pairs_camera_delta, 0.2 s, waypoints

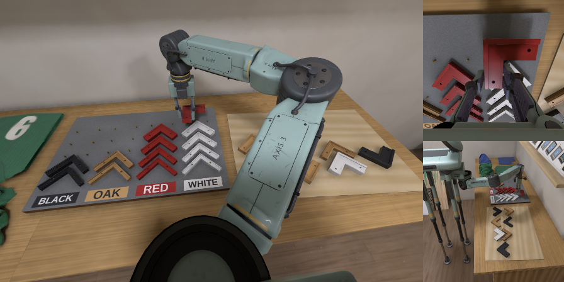R -99 -108 659, 0 65 76, 100 -7 6, 35. Base. Head -8 50. Camera 526, 0 -64 -77

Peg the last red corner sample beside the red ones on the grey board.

position x=-65 y=-4 z=+3 rotation rx=+0.5 ry=+12.2 rz=+15.2 grip=-10 | base forward=+0 left=+0 turn_left=+0.0 | head pan=+0.1 tilt=+0.0
